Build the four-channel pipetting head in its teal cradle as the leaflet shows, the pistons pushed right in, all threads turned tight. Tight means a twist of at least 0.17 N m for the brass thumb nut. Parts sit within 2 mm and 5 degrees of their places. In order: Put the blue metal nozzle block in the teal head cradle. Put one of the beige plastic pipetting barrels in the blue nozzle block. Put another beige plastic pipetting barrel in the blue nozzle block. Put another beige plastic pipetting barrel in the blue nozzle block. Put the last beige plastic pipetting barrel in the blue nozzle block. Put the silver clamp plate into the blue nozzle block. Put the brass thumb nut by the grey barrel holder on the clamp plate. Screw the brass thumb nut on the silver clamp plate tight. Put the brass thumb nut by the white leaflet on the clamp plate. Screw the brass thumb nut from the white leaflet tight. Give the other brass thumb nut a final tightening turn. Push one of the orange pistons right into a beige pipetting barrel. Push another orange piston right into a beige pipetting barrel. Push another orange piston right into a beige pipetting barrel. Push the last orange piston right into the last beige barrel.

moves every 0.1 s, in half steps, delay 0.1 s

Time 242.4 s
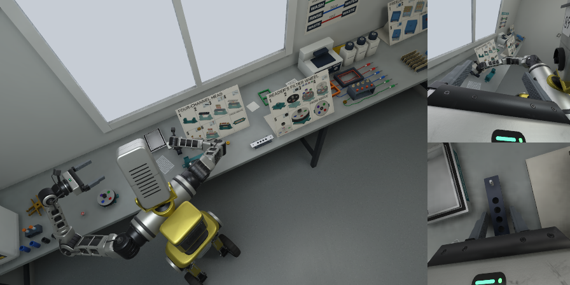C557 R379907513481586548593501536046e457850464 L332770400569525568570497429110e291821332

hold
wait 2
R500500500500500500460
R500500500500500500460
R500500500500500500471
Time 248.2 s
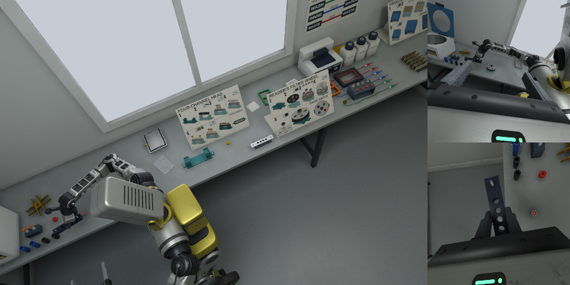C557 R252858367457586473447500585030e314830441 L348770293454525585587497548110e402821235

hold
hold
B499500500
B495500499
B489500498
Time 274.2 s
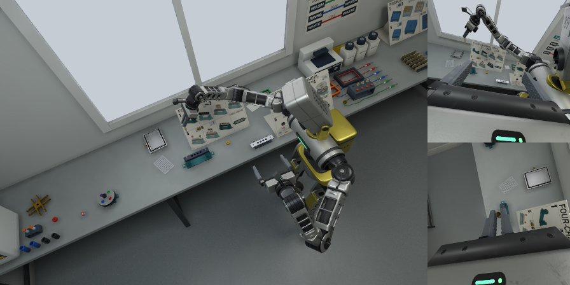C557 R416809480452585480462500592011e488809523 L518770394467525591594497534110e563821328

R499500506
L498500502
R500500500
hold
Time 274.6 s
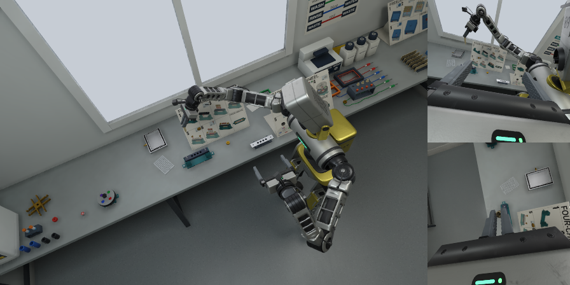C557 R415809478452585479460501592011e487809522 L518770393466525591593497536110e564821327

hold
hold
R500534502
R501568504
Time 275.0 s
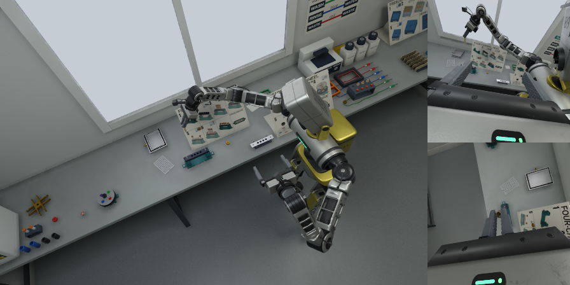C557 R415810478452585479460500592011e487809522 L519770393466525591593497536110e564821327

R501592506
R503600504
R503604504
R503604505
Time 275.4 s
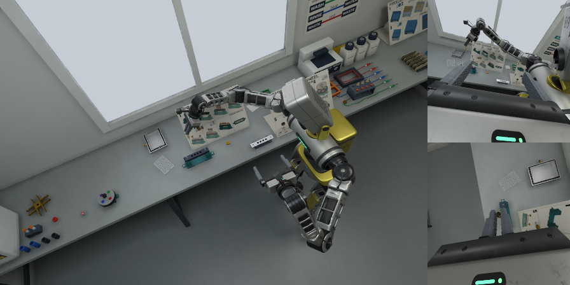C557 R416827479452585479460500592011e491818529 L519770393466525591593497536110e564821327

R503604505
R503604504
R501600504
R503594504
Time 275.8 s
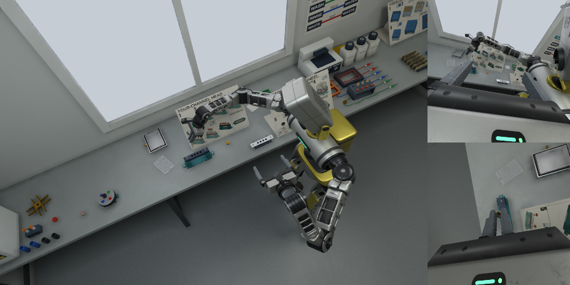C557 R416852480452585479460500592011e496826534 L519770393466525591593497536110e564821327

R503576504500502500500
R501552504
R500526502
hold
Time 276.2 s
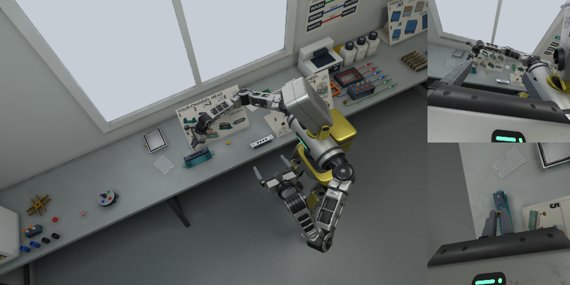C557 R417867481452585479461501592011e499831536 L519770393466525591593497536110e564821327

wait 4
R500500500
R498502498
R484512493
R469520488
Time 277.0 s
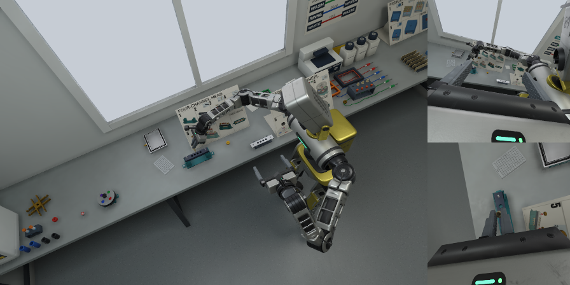C557 R416867481452585479461501592011e500831536 L519770393466525591593497536110e564821327

R469522486
R475518489
R487520495
R496528499
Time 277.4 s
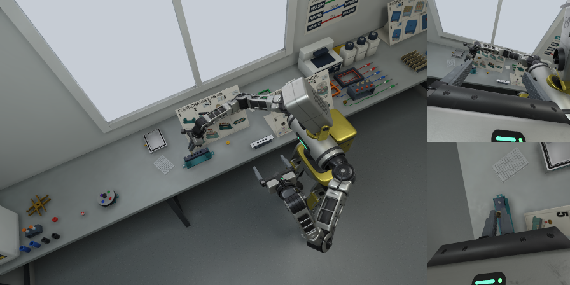C557 R411871478452585479461501592011e496833530 L518770393466525591593497536110e564821327

R500536500
R500540500
R500538500
R500532502
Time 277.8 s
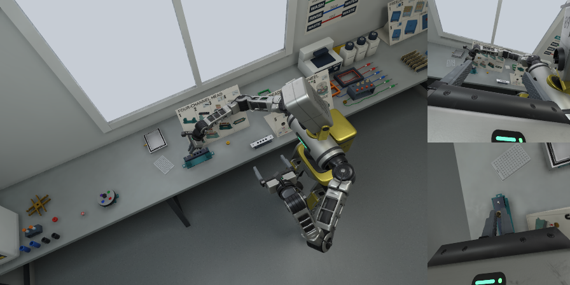C557 R410879478452585479461501592011e497836529 L519770393466525591593497536110e564821327

R500518502
hold
hold
hold
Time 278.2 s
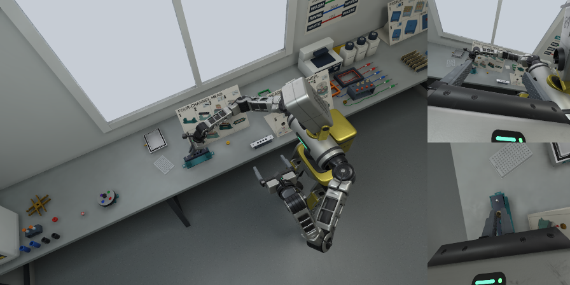C557 R410883478451585479461500592011e497837528 L519770393466525591593497536110e564821327

hold
hold
R502498500
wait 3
R500512500
